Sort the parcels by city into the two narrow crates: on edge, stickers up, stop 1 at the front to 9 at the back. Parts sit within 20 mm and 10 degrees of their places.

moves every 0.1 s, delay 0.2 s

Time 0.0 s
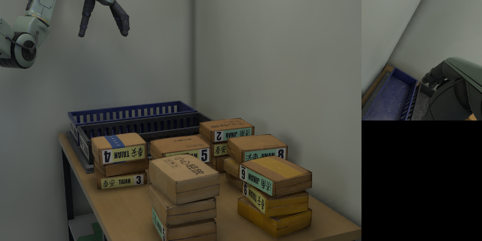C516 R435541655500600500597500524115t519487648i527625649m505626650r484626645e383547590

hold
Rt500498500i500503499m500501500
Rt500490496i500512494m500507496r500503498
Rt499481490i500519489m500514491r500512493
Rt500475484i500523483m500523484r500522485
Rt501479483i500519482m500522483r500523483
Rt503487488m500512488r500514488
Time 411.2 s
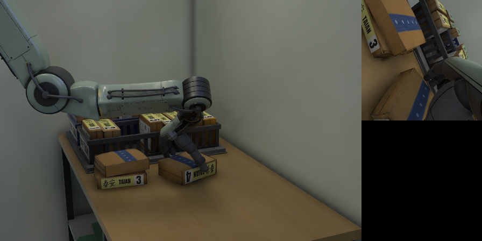C516 R501622568529592525435500576115t519482645i527632645m505631648r484631643e422563530

R500487500499505502500
R501486500497512504500t500499499m500501499r500501500
R502490501496519506500t500498499i501501499r500502499
R503495501496525509500r500501499
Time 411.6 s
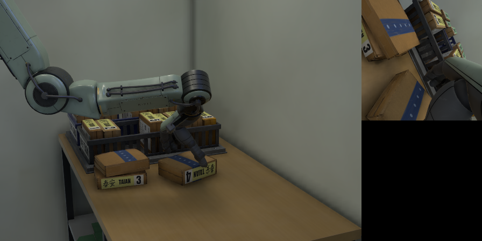C516 R501617567529594520442500582115t520483645i527630646m505631647r484631643e421563531

R503499500496529510500t500496498i500504498m500504498r500504497
R504499499497530511500i500502499m500502499r500501499
R504499500499529511500t500496497i500504497m500504497r500504498
R504500499500529511500t499496498i500501499m500501499r500501500
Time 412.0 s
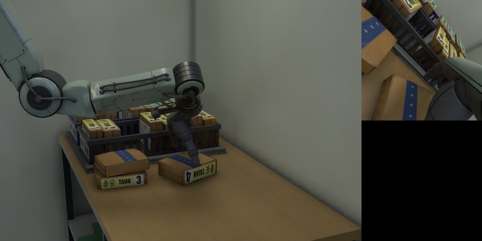C516 R503615567517599503487500599115t520479643i527633644m505634645r483634641e417565531

R504500498502530511500i500504497m500504497r500504498
R505500498503530511500t500494497i500506496m500506496r500506495
R504500498504529510500t503493496i500509494m500508494r500508494
R504500497505529510500t499494496r500506495
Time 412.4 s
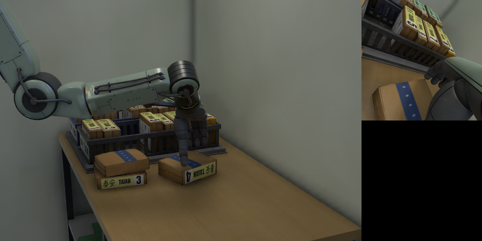C516 R504615566502600501527499596115t519474641i527637641m505638642r483638638e414566531

R503500496506529509500t499497497
R503500496506528508500
R502501497505522506500
R501501499504514503500
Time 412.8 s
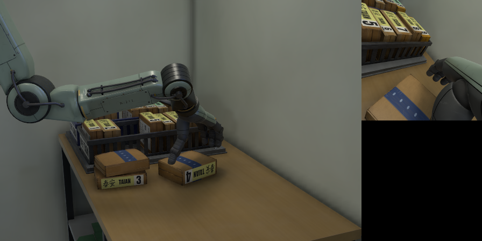C516 R505615565489599512569499572115t520472638i527644637m505644638r483644633e409568530

R500502500503507501500
R500500500501503500500
hold
R500500500
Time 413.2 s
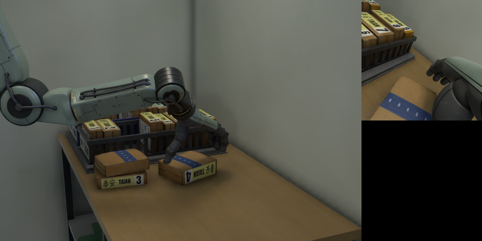C516 R505616565488598517576498565115t520473638i527644637m505644638r483644633e406569530

hold
R500503500
R499506501
R498512502
R498518503
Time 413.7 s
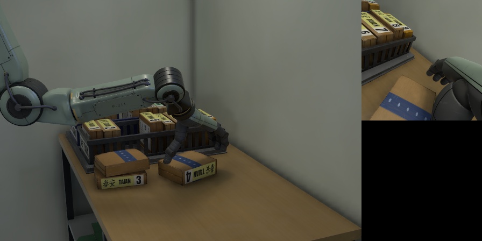C516 R505617565488598517576498565115t520473638i527644637m505644638r483644633e406570530

R498517503
R498512502
R499506501500500500500
hold
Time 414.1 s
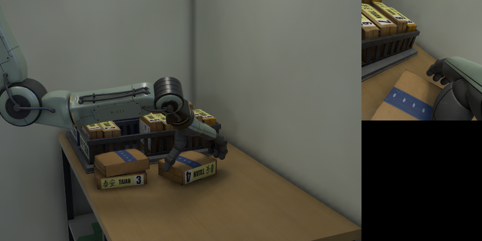C516 R504623566488598517576498565115t520473638i527644637m505644638r483644633e405570530

R500500500
Rt500501502i500497503m500498502r501498502
Rt500504503i500494504m500495504r501496504
Ri500493505r500495504
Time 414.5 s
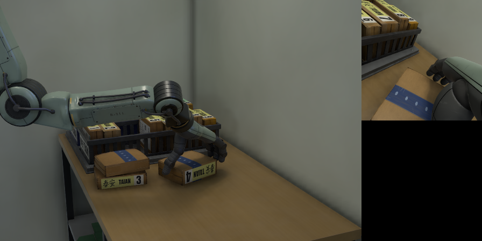C516 R504624566488598517576498565115t520472638i527644638m505643638r483644634e405570530

Rt500502501i500493504m500495504r500494504
Ri500495504m500495504r500494504
Ri500495503m500495503r500495503
Rt500501501i500500499m500494504r500495503
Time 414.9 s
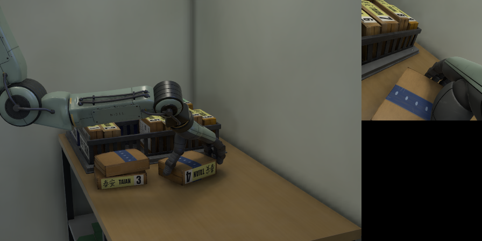C516 R504624566488598517576498565115t520476641i527636643m505637644r484637639e405570530

Rt500503502i500501499m500494503r500495503
Rm500494503r500495503
Rt500505502m500499500r500495503
Rt500505503r500495502
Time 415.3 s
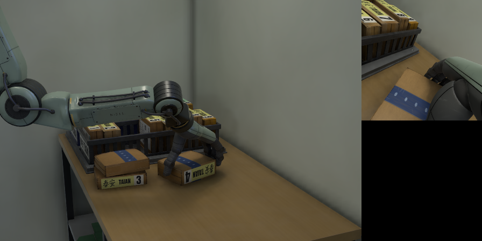C516 R504624566488598517576498565115t520478643i527636643m505630648r484630643e405570530

Rt500504501i500497501m500498500r500499500
Rt500510502i500493502m500496501r500498501
Rt499516503i500491503m500494501r500497501
Ri500493503m500494502r500496501
Rm500493502r500494502
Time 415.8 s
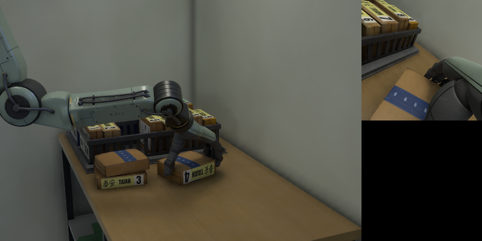C516 R504624566488598517576498565115t521483644i527632644m505630647r484630644e405570530

Rt498510502m500492501
Ri500493502
hold
R500498500
R500492500
R501483501499500499500
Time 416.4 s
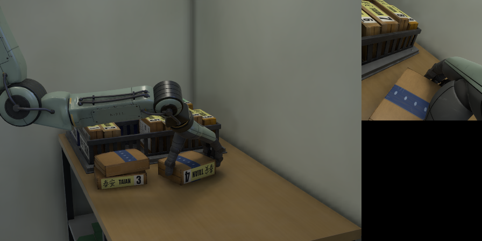C516 R504624566488598517576498565115t521485645i527632644m505630648r483629644e405570530

R504472502496499497500t496509502m501493501r501494502
R507467504491498493500
R512474507485497487500
R516486509480497483500
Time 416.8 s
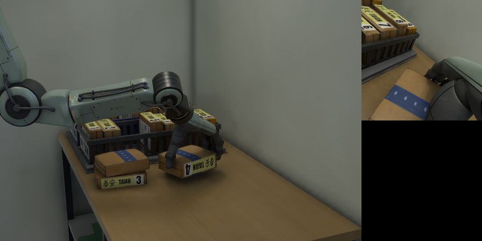C516 R506614567494599510575498566115t521484645i527631645m505630648r484629644e405570531

R518495510477496481500
R519500510477496479500
R519502510477495478500
R518502509477495478500
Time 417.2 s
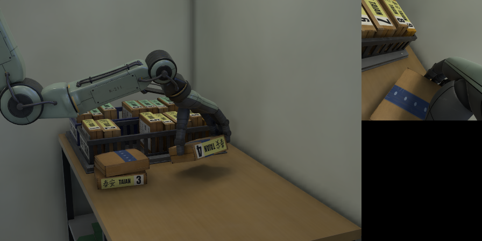C516 R514610569518597482572500570115t521484645i527631645m505630648r484629644e402571536

R517502509478496478500
R517503508480496479500
R515503507483495481500
R513503505486496484500
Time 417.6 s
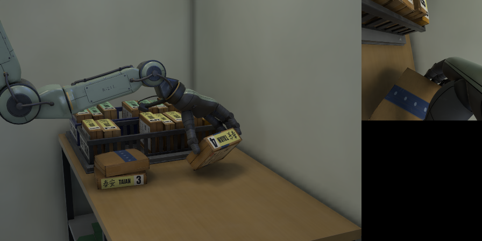C516 R523610572549574455567500574115t521484645i527631645m505630648r484629644e398571540

R511504504487497485500
R510503504488497487500
R509503504490497489500t495509501r501493502
R509503503491497489500
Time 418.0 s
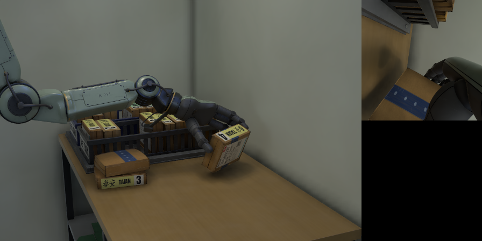C516 R530611574567549444564500577115t521484645i527631645m505630648r484629644e398571542

R506504503493498492500
R502504502
R500502500499499499500
hold
